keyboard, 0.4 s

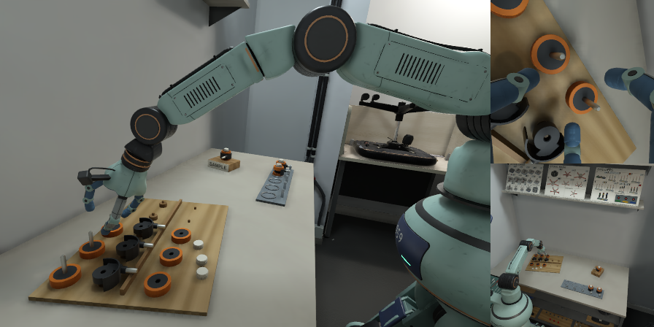R -293 303 501, -46 89 3, -38 -23 89, 69, tips 0 -43 147, 37 21 147, -37 22 147. Base. Camera 391, 2 29 96, 100 -9 0

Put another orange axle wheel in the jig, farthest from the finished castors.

B -1 35 0.0
